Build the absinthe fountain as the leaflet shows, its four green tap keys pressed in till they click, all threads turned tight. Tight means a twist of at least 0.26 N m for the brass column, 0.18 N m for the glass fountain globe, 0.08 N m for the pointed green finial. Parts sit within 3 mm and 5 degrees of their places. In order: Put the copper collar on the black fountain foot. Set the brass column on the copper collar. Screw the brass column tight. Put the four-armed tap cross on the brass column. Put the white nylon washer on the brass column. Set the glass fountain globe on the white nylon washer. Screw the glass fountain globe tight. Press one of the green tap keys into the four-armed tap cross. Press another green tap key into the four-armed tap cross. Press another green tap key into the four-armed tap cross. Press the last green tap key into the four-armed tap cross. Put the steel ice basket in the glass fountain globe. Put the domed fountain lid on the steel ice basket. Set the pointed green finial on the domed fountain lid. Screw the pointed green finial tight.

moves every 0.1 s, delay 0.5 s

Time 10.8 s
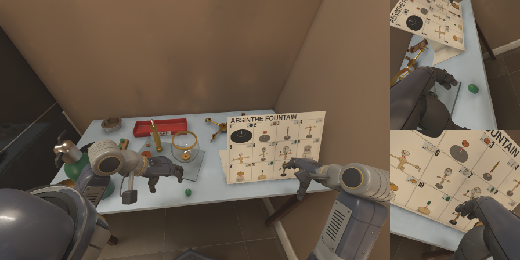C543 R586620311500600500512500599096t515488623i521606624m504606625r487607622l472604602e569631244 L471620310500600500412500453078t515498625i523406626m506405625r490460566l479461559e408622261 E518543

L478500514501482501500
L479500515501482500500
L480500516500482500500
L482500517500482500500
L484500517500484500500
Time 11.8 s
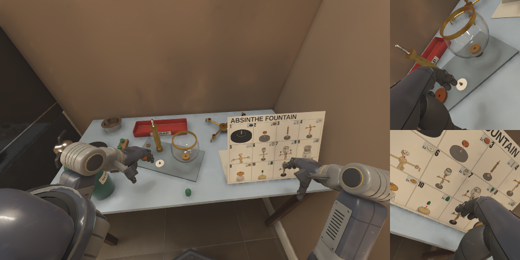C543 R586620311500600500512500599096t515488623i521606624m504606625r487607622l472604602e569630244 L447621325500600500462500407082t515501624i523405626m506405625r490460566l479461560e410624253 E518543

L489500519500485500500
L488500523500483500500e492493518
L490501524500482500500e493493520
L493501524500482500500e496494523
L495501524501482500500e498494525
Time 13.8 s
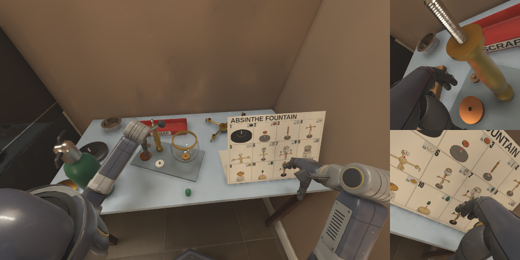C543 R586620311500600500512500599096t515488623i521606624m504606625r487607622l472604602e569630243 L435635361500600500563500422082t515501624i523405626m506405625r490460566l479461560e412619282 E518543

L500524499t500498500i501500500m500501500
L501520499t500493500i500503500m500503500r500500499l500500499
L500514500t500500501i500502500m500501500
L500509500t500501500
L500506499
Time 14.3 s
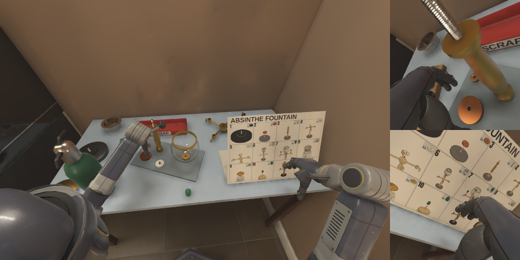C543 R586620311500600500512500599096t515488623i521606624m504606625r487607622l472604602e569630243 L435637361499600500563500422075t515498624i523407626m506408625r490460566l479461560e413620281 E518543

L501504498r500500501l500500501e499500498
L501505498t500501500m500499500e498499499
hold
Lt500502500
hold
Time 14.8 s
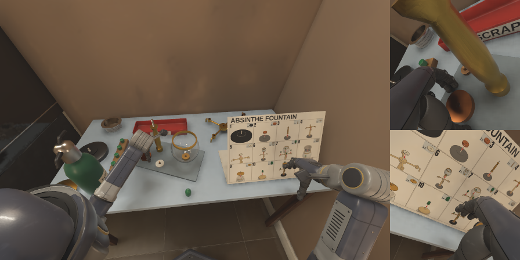C543 R586620311500600500512500599096t515488623i521606624m504606625r487607622l472604602e569630243 L435647361499600500563500422069t515495625i524410626m506412625r490460565l479461559e416624276 E518543

L501504499t500496500i500504500m500504501
L501502499t500495500m500505501
L501500499i500505500
L501500498500500499500t500495500i500505500
Lt500495500i500505500m500505500
Lt500496500i500505500m500505500
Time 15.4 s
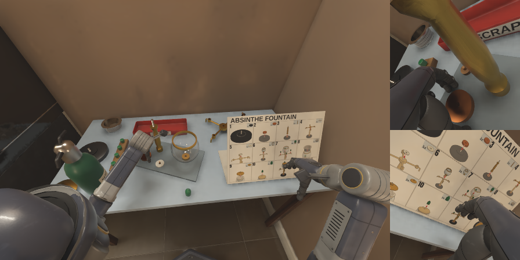C543 R586620311500600500512500599096t515488623i521606624m504606625r487607622l472604602e569631244 L435647362499600500563500422069t515495624i524410626m506411625r490460566l479461560e415623276 E518543

Lt500496500i500505500m500505500
L500500499t500496500i500505500m500505500
Lt500501500i500501500m500505500
Li500499500m500505500
Lm500505500
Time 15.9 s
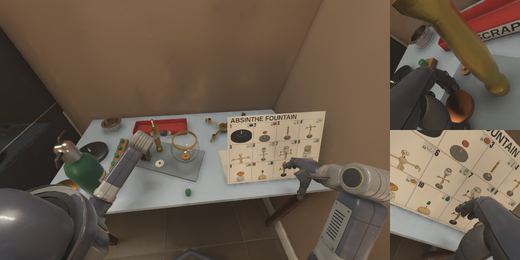C543 R586620311500600500512500599096t515488623i521606624m504606625r487607622l472604602e569630243 L435647361500600500563501422056t515488624i524418625m506415625r490460566l479461560e415623276 E518543

Lm500505500
Lm500505500
Lt500492499i500504499m500503499r500500499l500500499
Lt501483498i499508499m500506498r500500497l501500497
Lt501476496i499511498m500509497
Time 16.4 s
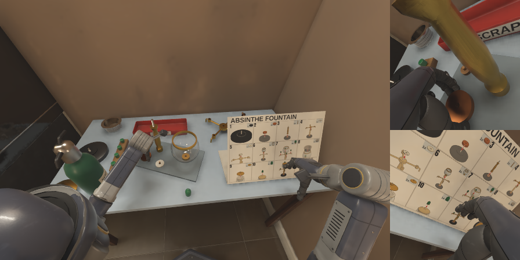C543 R586620311500600500512500599096t515488623i521606624m504606625r487607622l472604602e569630243 L435647361500600500563500422052t515488624i524420626m506422625r490460566l479461560e415623276 E518543

Lt501479497i499510499m500510497r500500497l501499497
Lt501478496i499511499m500512497r500500497l501500497
Lr500500497l501500498
Lr500500497l500500498
hold
Lr500499497l500500498
hold
Lt502478496l500499498
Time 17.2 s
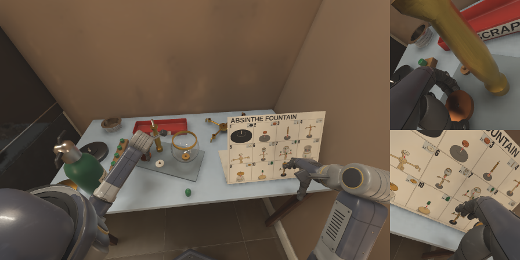C543 R586620311500600500512500599096t515488623i521606624m504606625r487607622l472604602e569630243 L435647361500600500563500422047t515485624i524423625m506423625r490460562l479461556e415623276 E518543

L500499499
L500492499r499499499
L500484499500502500500
L501479496500508500500r500499499l500499499
L502476491500514500500
L503477486500516500500
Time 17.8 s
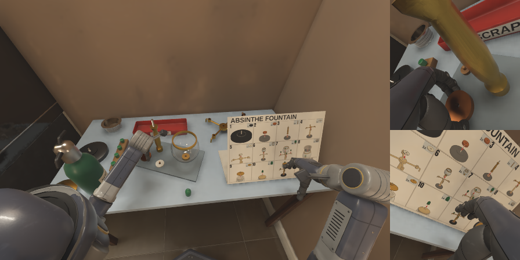C543 R586620311500600500512500599096t515488623i521606624m504606625r487607622l472604602e569630243 L435647361500600500563500422047t515485624i524423625m506424625r490459558l479460553e415623276 E518543

L504479482500517500500r500499499e490497488
L505483479500517500500e491498485
L505485478500517500500e493500483
L506487477500517500500e495501482
L506488476500517500500
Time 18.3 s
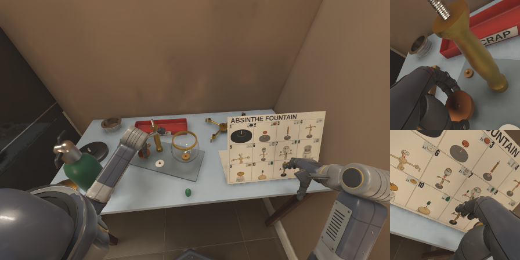C543 R586620311500600500512500599096t515488623i521606624m504606625r487607622l472604602e569630243 L436638358500600500551500414047t515485624i524423625m506424625r490458556l478459551e413622276 E518543

L506489475500517500500
L506490475500517500500
L506491475500517500500
L506491475499517500500
L506492475499517500500
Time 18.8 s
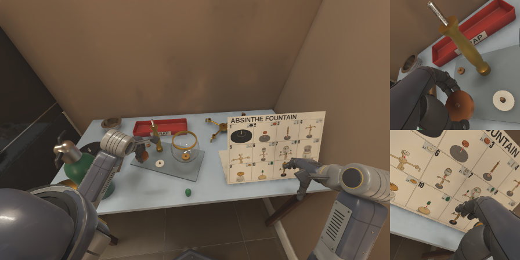C543 R586620311500600500512500599096t515488623i521606624m504606625r487607622l472604602e569631243 L438629347500600500520500402047t515485624i524423625m506424625r490458556l478459551e409622267 E518543

L505492475500517499500e505503484
L506493474500517499500e516510488
L506493474500517500500e527516496
L506493474499517500500e530516501
L506494476499516500500e523511502
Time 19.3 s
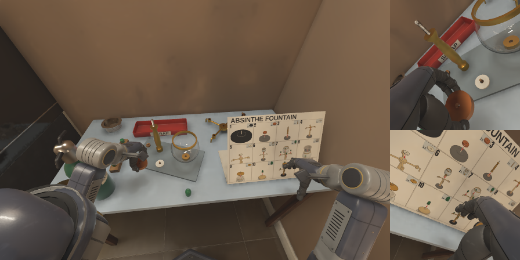C543 R586620311500600500512500599096t515488623i521606624m504606625r487607622l472604602e569631243 L442624333499600500487500401047t515485624i524423625m506424625r490458556l478459551e408622256 E518543

L503497485500510500500e511505501
Le502501501
hold
L500499499
hold
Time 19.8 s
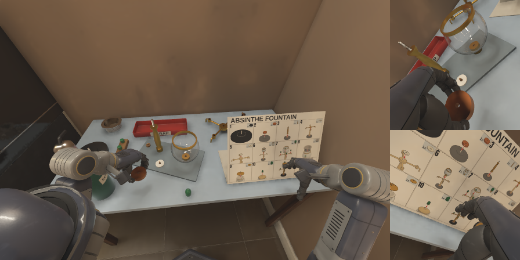C543 R586620311500600500512500599096t515488623i521606624m504606625r487607622l472604602e569631244 L445621320500600500455501410047t515485624i524423625m506424625r490458556l478459551e419629251 E518543

R500498499 L500497499e499497501
R500494499e500494500 L500494499e499493501
R500489499e500489500 L500490499e499489501
R500485499e500485500 L500485499e500485501
R500482499e500482500 L500481499e500482501
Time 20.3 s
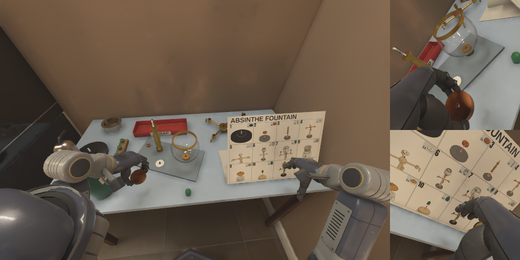C543 R586620311500600500512500599096t515488623i521606624m504606625r487607622l472604602e570630244 L445620317500600500450501413047t515485624i524423625m506424625r490458556l478459551e422630251 E518543

R500479499e501480501 L500478499e496479502
R500475499e503478504 L500475499e491477504
R500476499e502479503 L500476499e493477504
R500480499e500480501 L500480499e499480501
R500481499e499481500 L500481499e501481500
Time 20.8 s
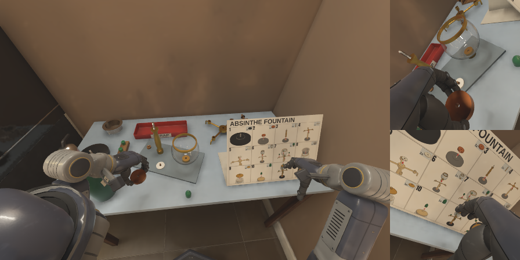C543 R586620311500600500512500599096t515488623i521606624m504606625r487607622l472604602e570631244 L445620317500600500451500413047t515485624i524423625m506424625r490458556l478459551e422631251 E518543

R500481499e500480500 L500480499e500480501
R500480499e500480500 L500479499e498480501
R500481499e500481499 L500481499e500480500
R500480499e500480500 L500480499e499480501
R500480499e500480500 L500480499e500480501
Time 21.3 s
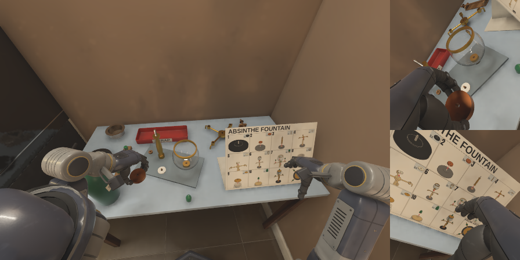C543 R586618311500600500512500599096t515488623i521606624m504606625r487607622l472604602e570631245 L445618317500600500450500413047t515485624i524423625m506424625r490458556l478459551e419630252 E518543

R500481499e499480499 L500481499e501481500
R500480498e500480500 L500480499e499480501
R500480498e500480500 L500479499e498480502
R500480499e500480500 L500480498e500480501
R500481499e500481500 L500481498e501481500
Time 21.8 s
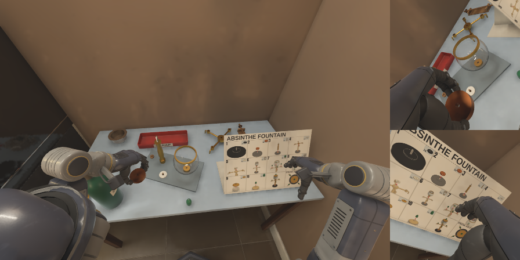C543 R586618311500600500512500599096t515488623i521606624m504606625r487607622l472604602e570631245 L445618317500600500451500413047t515485624i524423625m506424625r490458556l478459551e419630252 E518543

R500481499e500481500 L500481499e501481500
R500480499e500480500 L500480499e499480501
R500480499e500480500 L500480499e499480501
R500480499e500480500 L500479499e498480501
R500481499e499481499 L500481499e501480500
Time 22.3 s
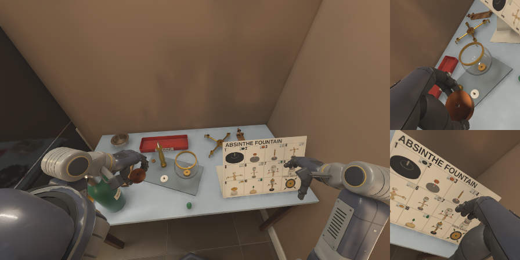C543 R586618311500600500512500599096t515488623i521606624m504606625r487607622l472604602e570631245 L445618317500600500451500413047t515485624i524423625m506424625r490458556l478459551e419630252 E518543

R500481499e499481499 L500481498e501481500
R500481499e500481500 L500480498e500481501
R500481499e500481500 L500480499e499481501
R500480498e500481500 L500480499e499480501
R500480498e500480500 L500481499e500480501
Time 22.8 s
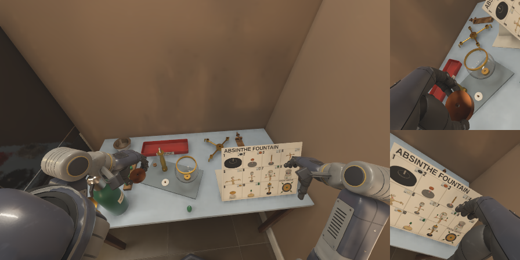C543 R586618311500600500512500599096t515488623i521606624m504606625r487607622l472604602e570630245 L445618317500600500451500413047t515485624i524423625m506424625r490458556l478459551e419629252 E518543

R500480499e500480500 L500480499e500480501
R500480499e500480500 L500479499e499479501
R500481499e500480499 L500480498e500480500
R500483499e498482498 L500483498e505482498
R501487498e497484496 L500487499e509485497
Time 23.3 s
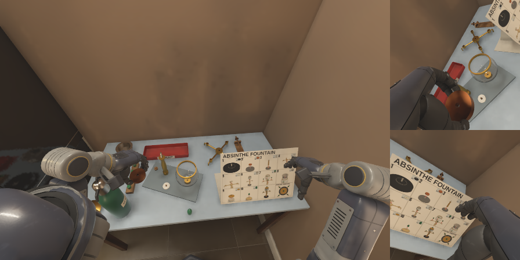C543 R586619311500600500512500599096t515488623i521606624m504606625r487607622l472604602e570630245 L445618317500600500451500413047t515485624i524423625m506424625r490458556l478459551e419629252 E518543

R501492498e498489497 L500491499m500511498r499499500e506490498
R500496499 Le501496500
hold
hold
hold
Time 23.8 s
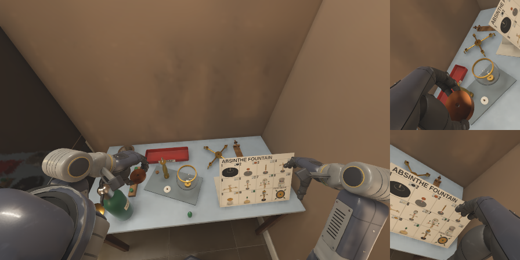C543 R586620311500600500512500599096t515488623i521606624m504606625r487607622l472604602e570631244 L445619317500600500451500413047t515485624i524423625m506424625r490458556l478459551e420630252 E518543

hold
hold
B500503500
B499510500
B498520500
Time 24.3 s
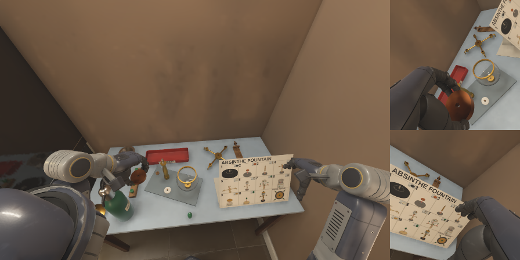C543 R586620311500600500512500599096t515488623i521606624m504606625r487607622l472604602e569631243 L445620317500600500451500413047t515485624i524423625m506424626r490457556l478459551e422630251 E518543

B497529500
B497537500
B496544500
B496549499
B495554499
B495558500
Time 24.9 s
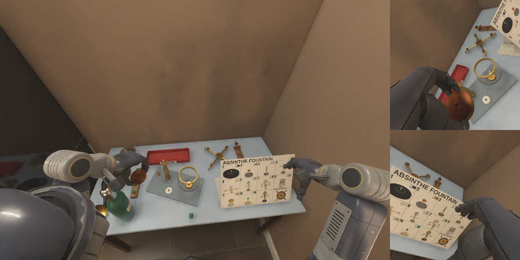C543 R585621311499600500512500599096t515488623i521606624m504606625r487607622l472604602e567631244 L445620317500600501451500413047t515485624i524423625m506424626r490457556l478459551e420630251 E518543

B495560500
B495561500
B495561500
B495560499
B495556499
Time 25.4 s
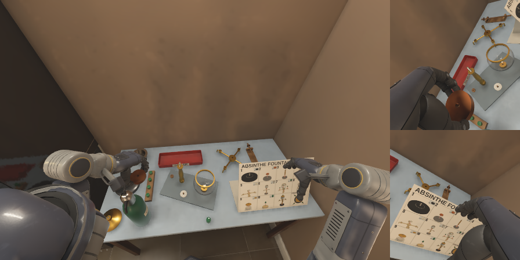C543 R586620311500600500512500599096t515488623i521606624m504606625r487607622l472604602e569630243 L445620317500600500451500413047t515485624i524423625m506424626r490457556l478459551e422630251 E518543

B495551500
B496546500
B496539500
B497531500
B498523500
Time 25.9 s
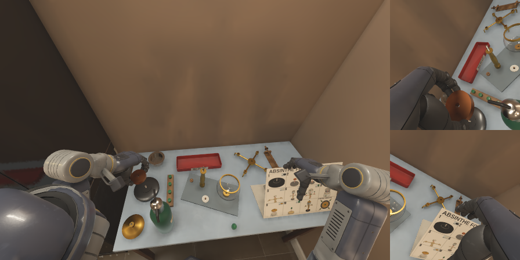C543 R586620311500600500512500599096t515488623i521606624m504606625r487607622l472604602e570630243 L445620317500600500451501413047t515485624i524423625m506424626r490457556l478459551e422630251 E518543

B499515500
hold
hold
hold
hold
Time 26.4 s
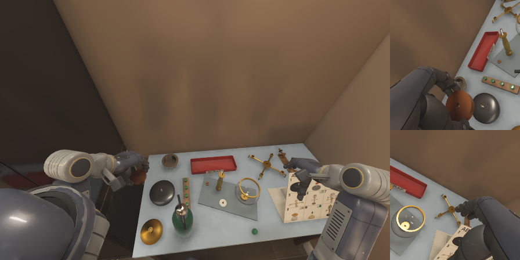C543 R587620311500600500512500599096t515488623i521606624m504606625r487607622l472604602e571630243 L446620317501600500451501413047t515485624i524423625m506424626r490457556l478459551e423630251 E518543

hold
L497500499500500500500
hold
hold
hold
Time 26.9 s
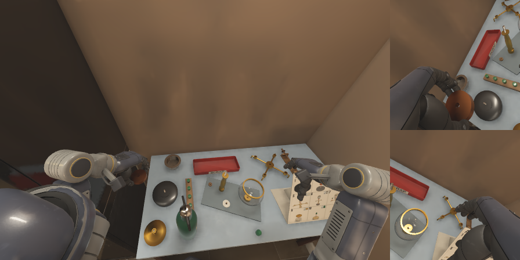C543 R586620311500600500512500599096t515488623i521606624m504606625r487607622l472604602e569630243 L446620317500600500450500413047t515485624i524423625m506424626r490457556l478459551e422630251 E518543

hold
L503509510500502500500e512505505
L505520522500503500500e525510509
L507528529500504500500e531511509
L508533531500505500500e530509508
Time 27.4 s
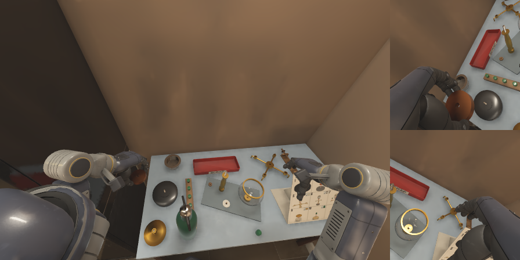C543 R586620311500600500512500599096t515488623i521606624m504606625r487607622l472604602e570630243 L445620317500600500450500413047t515485624i524423625m506424626r490457556l478459551e422630251 E518543

L508539530501506500500e525506503
L507542527501506501500
L505544523501505501500
L505547520501506500500
L504549517501506500500
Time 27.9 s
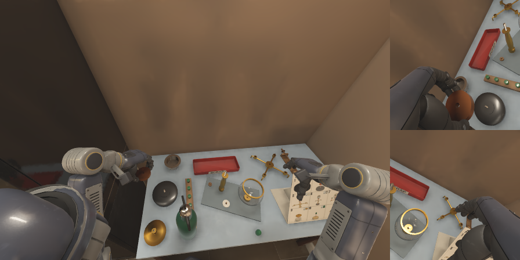C543 R586620311500600500512500599096t515488623i521606624m504606625r487607622l472604602e569631243 L447628326500600500447500415047t515485624i524423625m506424626r490457556l478459551e431633254 E518543

L503549513501505500500
L502550509501505500500
L501550505501505500500
L500545502501505500500
L500540500501504500500
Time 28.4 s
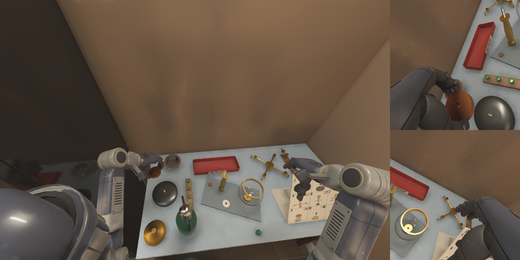C543 R586620311500600500512500599096t515488623i521606624m504606625r487607622l472604602e569631243 L451652341500600500438500422047t515485624i524423625m506424626r490457556l478459551e439635254 E518543

L500533499501503500500
L499526499500502500500e492499502
L499514499
L499503499
hold
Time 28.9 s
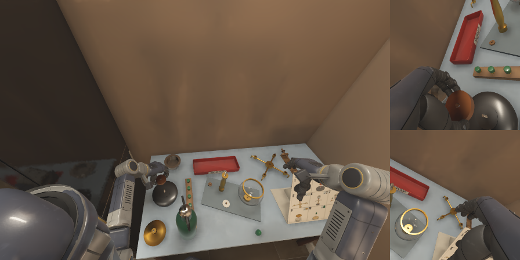C543 R586620311500600500512500599096t515488623i521606624m504606625r487607622l472604602e569630243 L452680345500600500430500429047t515485624i524423625m506424626r490457556l478459551e442635253 E518543

hold
hold
L500499499
L500507499
L500520499501501500500
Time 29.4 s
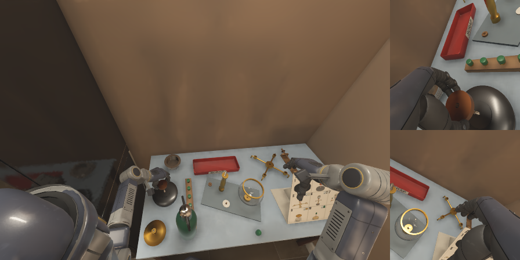C543 R586620311500600500512500599096t515488623i521606624m504606625r487607622l472604602e569630243 L452692345500600500428500431047t515485624i524423625m506424626r490457556l478459551e441635254 E518543

L499528500
L498530500501500500500
L499523499
L500510499
hold
hold
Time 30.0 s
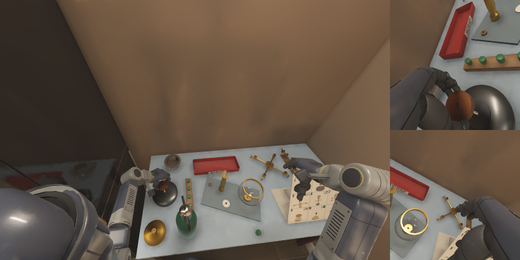C543 R586620311500600500512500599096t515488623i521606624m504606625r487607622l472604602e569630243 L452697345500600500427500432047t515485624i524423625m506424626r490457556l478459551e440635254 E518543

L500499498
L500501499
L500503499
L499504499
L500503499
